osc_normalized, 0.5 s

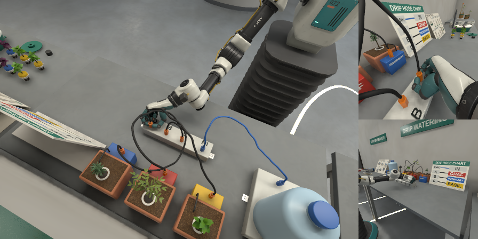R 617 -467 48, 70 5 -71, 23 -96 16, 1, tips 21 36 105, 18 60 107, 7 45 63, -10 43 56, -22 42 51. Base. Camera 925 -256 681, -53 -16 -83, -41 91 9

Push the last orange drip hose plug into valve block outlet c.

[0.000, -0.003, -0.019, -0.022, 0.003, -0.005, 1.00, 0.000, 0.000, 0.000, 0.003, 0.001, 0.006, 0.000, 0.000, 0.000, 0.000, 0.000, 0.000, 0.000, 0.000, 0.000, 0.000, 0.000, 0.000]
